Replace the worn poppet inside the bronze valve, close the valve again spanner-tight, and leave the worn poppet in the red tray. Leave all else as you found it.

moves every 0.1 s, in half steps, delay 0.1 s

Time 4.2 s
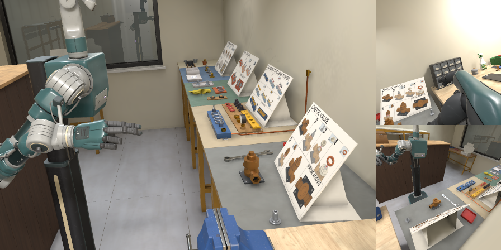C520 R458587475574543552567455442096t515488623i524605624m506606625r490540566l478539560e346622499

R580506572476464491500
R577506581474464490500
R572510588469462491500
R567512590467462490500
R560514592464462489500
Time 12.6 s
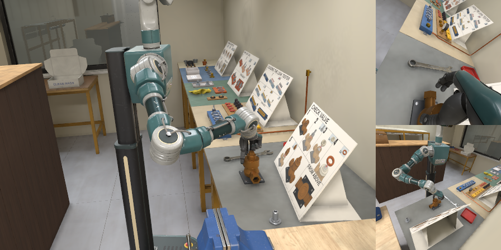C520 R555651559500600500532500595067t527506624i524587626m506587625r490540566l479539560e481605494

R538498484t491496500
R542496501t489501500
R538496518t488507500
R532496535t487512500
R516496550t491515500
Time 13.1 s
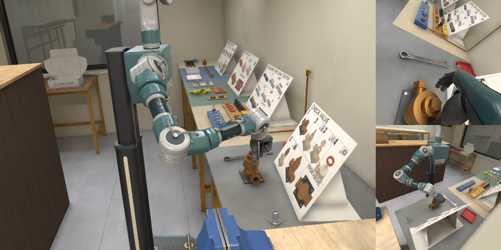C520 R565652556500600499533501595078t513494623i524587626m506587625r490540566l479539560e487606496

R500498553t499514500
R490498535t506511501
R489498513t511508502
Rt513504502
Rt515500502
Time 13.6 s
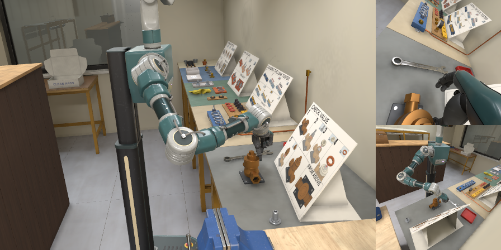C520 R567651565500600499531500595059t503513623i524587626m506587625r490540566l479539560e492609500

Rt516497501
Rt517494501
Rt517492501
Rt517489501
R484504503t517487501
